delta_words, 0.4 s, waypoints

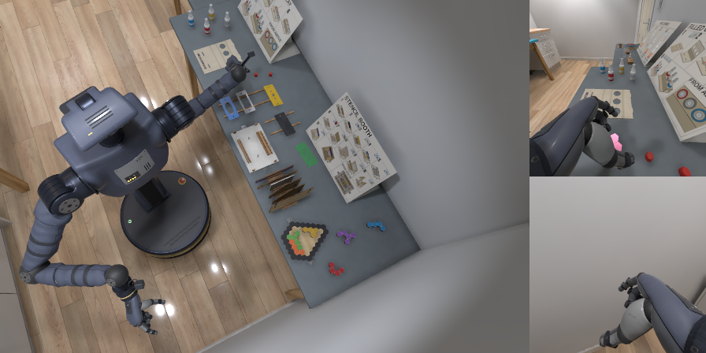R -259 1350 -56, 65 75 -15, -16 -6 -99, 58, tips 15 -4 124, 15 96 126, 6 43 74, -10 40 66, -21 39 59. L 15 1442 1108, 42 81 41, 70 0 -71, 49, tips 16 -3 124, 15 -90 126, 6 -44 74, -10 -40 66, -21 -39 59. Base. Camera 2351, 8 94 34, 100 -9 0

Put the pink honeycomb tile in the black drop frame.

R right 0 open 1t500500500i500501499m500500500l500500499 L left 21 down 74 away 10 ccw 5 close 1t500500500i500500500m500500500r500500500l500500500
